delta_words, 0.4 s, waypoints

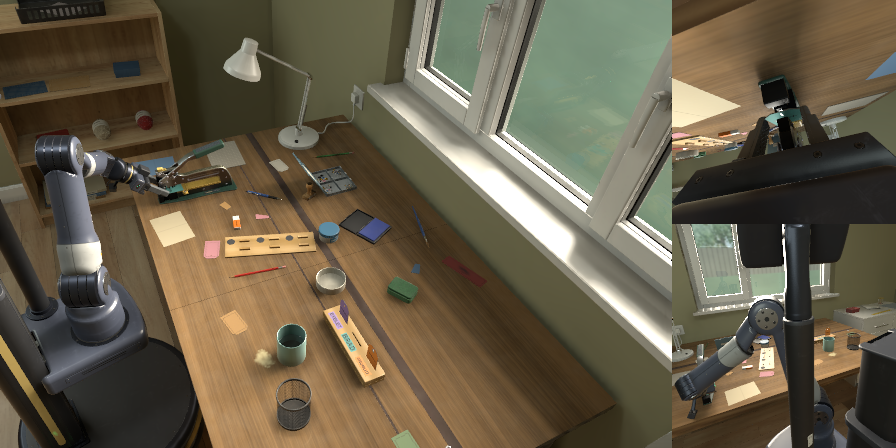R -540 1125 1423, 67 66 33, -44 0 90, 47. Base. Camera 1929, 4 66 75, 100 -5 0

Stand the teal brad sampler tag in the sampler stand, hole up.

R left 57 up 1 near 33 tipaway 1 cw 1 close 10 B500500500
